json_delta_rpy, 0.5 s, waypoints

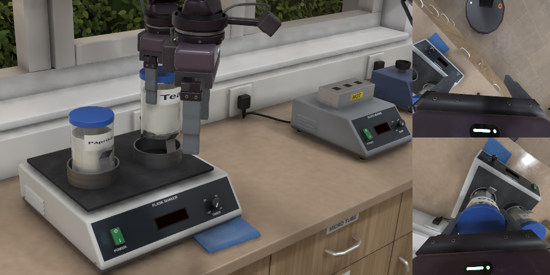R 556 -407 251, 2 -1 -100, 21 98 -1, 84. L 441 -13 342, 0 0 -100, 0 100 0, 110. Camera 361 759 662, 8 -91 -40, -99 -10 4

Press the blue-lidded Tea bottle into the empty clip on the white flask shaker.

{"right": {"position": {"x": 3.6, "y": 0.4, "z": -30.3}, "rotation": {"roll": 3.5, "pitch": 0.9, "yaw": 23.2}, "grip": 0.67}, "left": {"position": {"x": 6.4, "y": -4.0, "z": -1.8}, "rotation": {"roll": 0.2, "pitch": 0.2, "yaw": 0.1}}}
